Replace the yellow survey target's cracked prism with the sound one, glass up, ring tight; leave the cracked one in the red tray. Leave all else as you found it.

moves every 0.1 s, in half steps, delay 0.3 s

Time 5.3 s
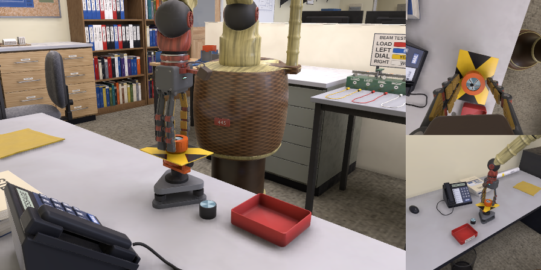C518 R485571461499600500545500589070e510428533

hold
hold
hold
R501498504500498500500
R501498502499484498500
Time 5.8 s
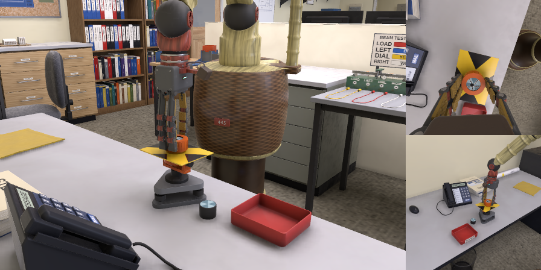C518 R485570461499600500545500589056e510428533

R501500502499464498500
R499500502500442500500
R499500502500424500500
R499500502499410498500
R499500504501400498500
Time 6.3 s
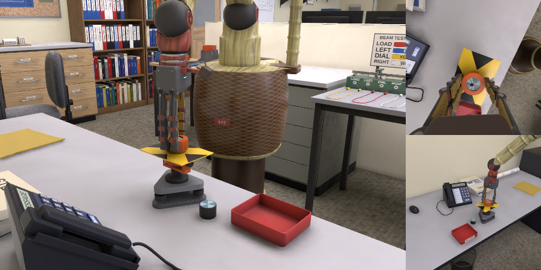C518 R485570461500600500530500595056e509428533

R499498504500398500500
R499498504500398500500
R499498504501396498500
R499498504501398498500
R499498504499398498500
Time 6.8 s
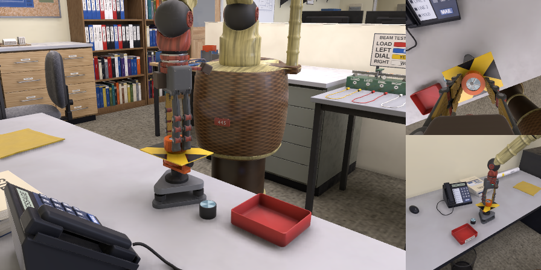C518 R485570461499600500447500585056e509428533

R499498504499398498500
R499498504499398498500
R497498505501398498500
R497498505501398498500
R497498505502398499500
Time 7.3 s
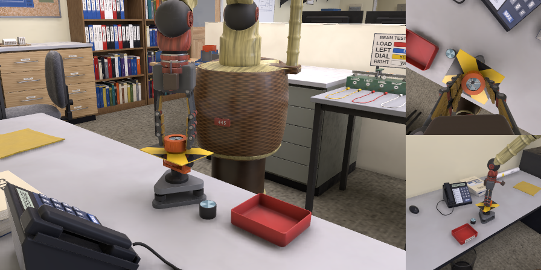C518 R485570460500600500400500506056e510428533

R497496505500398500500
R497496503500398500500
R497496503502398499500
R497496503500398500500
R497496503500398500500
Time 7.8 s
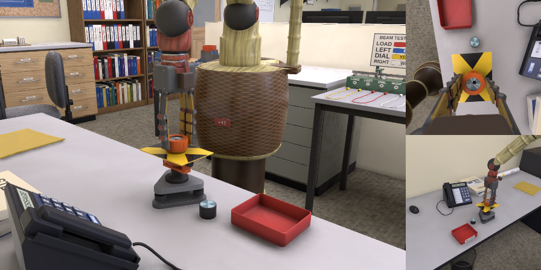C518 R485570460500600499437500422056e509428533

R497496503500398500500
R497496503500398500500
R497496503500398500500
R497496503500398500500
R497496503500406500500
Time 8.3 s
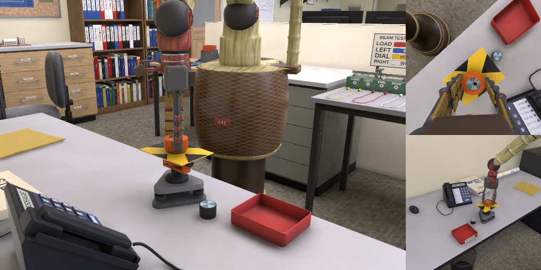C518 R485570461500600500527500404056e510428533

R499496502500440500500
hold
hold
hold
R497498503500500500510
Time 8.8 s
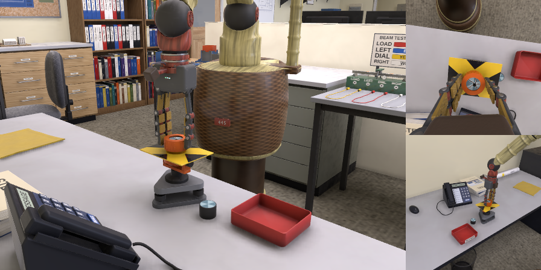C518 R485570461500600500585500447056e510428533

R497498503500500500509
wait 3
R501496502
hold
hold
R499496502500524500500
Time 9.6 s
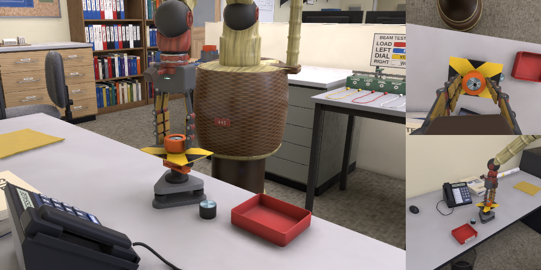C518 R484571461500600500585500447065e509429533

R499498502500568500500
R499498502500602500500
R499498502500612500500
R499496502501612502500
R499498504501612502500
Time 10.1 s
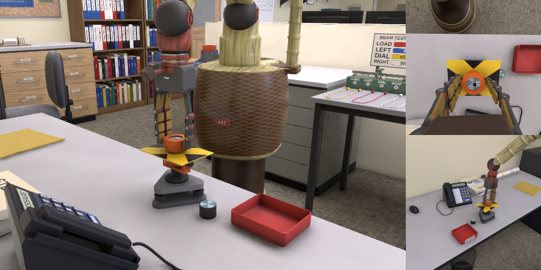C518 R485570461500600500571500429065e510429533

R501498504499612502500
R499496502498612501500
R499496502500612500500
R497496503500612500500
R499498502501612502500
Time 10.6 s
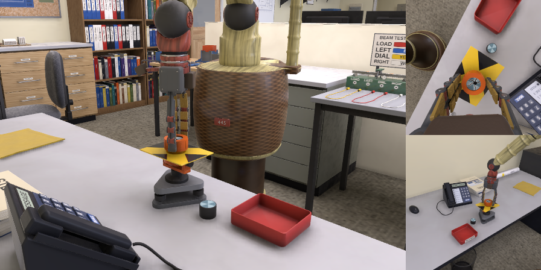C518 R485571461500600500475500403065e510429533

R499496502501612502500
R501496502500612500500
R499496502500612500500
R499496504500612500500
R499496504501612502500
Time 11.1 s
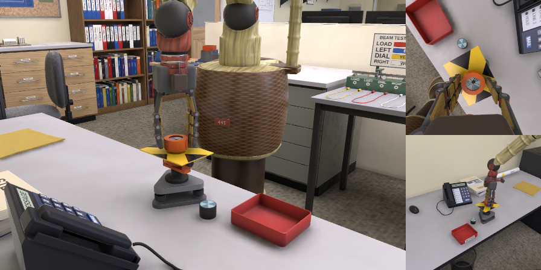C518 R485571461500600500404500473065e510429533

R499496502501612502500
R501496502500610500500
R499496502500610500500
R499496504500612500500
R501496504501612502500
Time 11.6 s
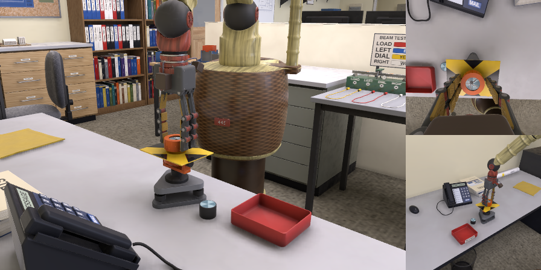C518 R485571461500600500428499570065e510429533

R501498504501612502500
R501496502499612502500
R499496502498612501500
R499496502500588500500
R499498502500542500500
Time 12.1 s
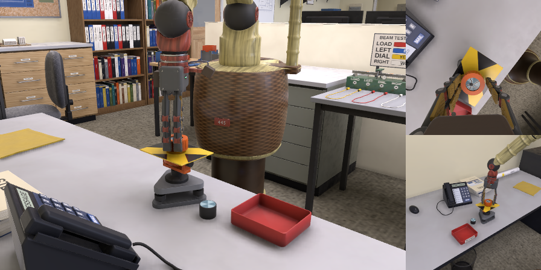C518 R485571461500600501524499597065e510429533

R501498502500510500500
Re495500489
hold
R499496502
hold
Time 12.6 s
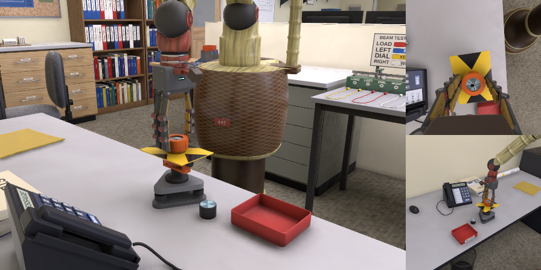C518 R485571461500600500575500566065e510429533

R499496502500500500487
hold
hold
hold
hold
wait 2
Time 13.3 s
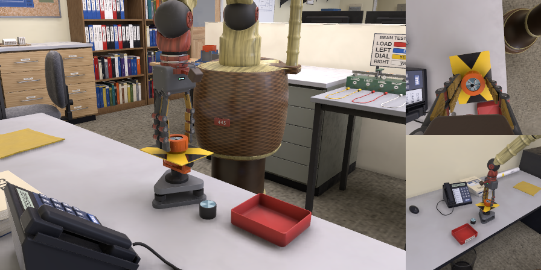C518 R485571461500600501575500566065e509429533

hold
hold
R499496504498500501494
R499496502498474501500
R499496502500430500500
R499496502499400498500
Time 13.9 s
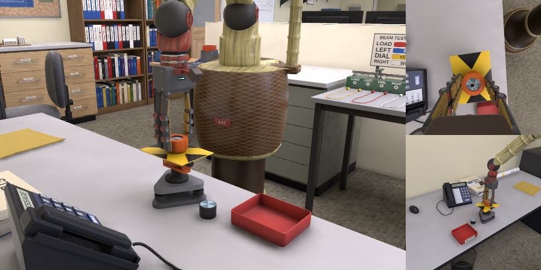C518 R485571461500600501575500566056e509429533

R499496502499390498500
R499496502499388498500
R499496504500388500500
R499496504500388500500
R499496504499388498500
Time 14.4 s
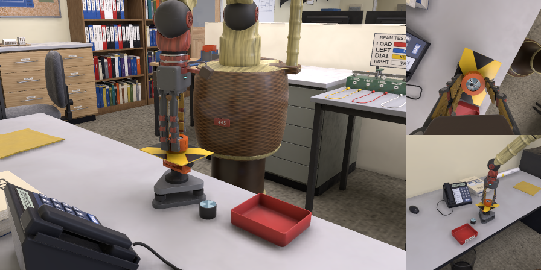C518 R485571461500600500520500598056e509428533

R499496504499388498500
R499496504499388498500
R499496504499388498500
R499496504499388498500
R499496504501388498500
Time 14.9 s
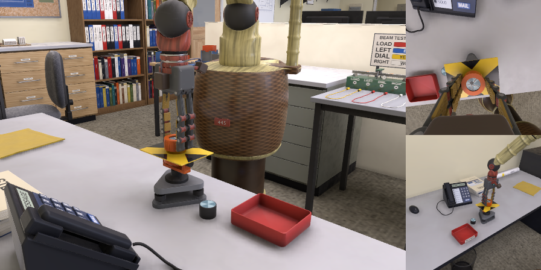C518 R485571461500600500426500567056e510428533

R499496504501388498500
R499496504501388498500
R497496505499388498500
R497496505499388498500
R497496503502388499500
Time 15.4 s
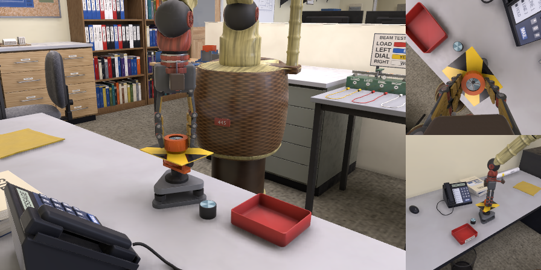C518 R485570460500600500405500469056e510429533

R497496503502388501500
R499496502500388500500
R499496502500388500500
R497496503500388500500
R497496503500388500500
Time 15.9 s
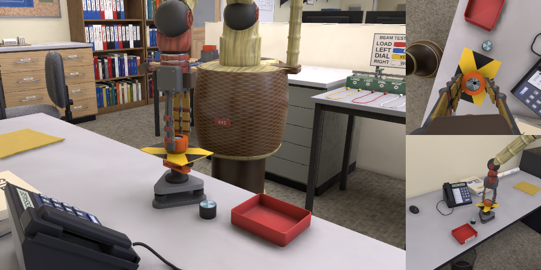C518 R485570460500600500478500402056e510429533

R499496502500388500500
R499496502500412500500
R499496502500456500500
hold
hold
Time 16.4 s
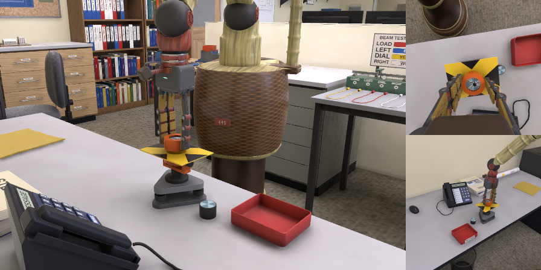C518 R485570461500600500573500432056e510429533

R499496502498500501510
R499496502498500501509e494504487
Re495506489
hold
hold
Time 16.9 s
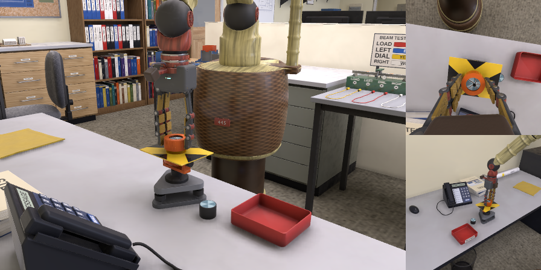C518 R485570461500600500585500448056e510429533

hold
R499496502500508500500
R499498502500548500500
R499498502500588500500
R499498502500608500500
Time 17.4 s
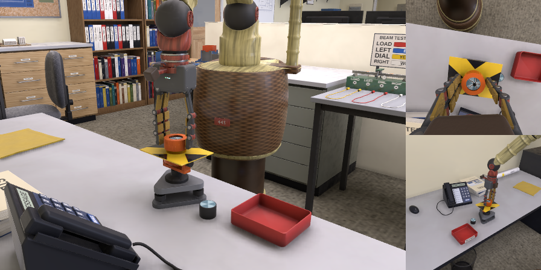C518 R485570461500600500585500448065e510428533

R499496502500612500500
R499496502500612500500
R499496502501612502500
R499498502501612502500
R501498502500612500500
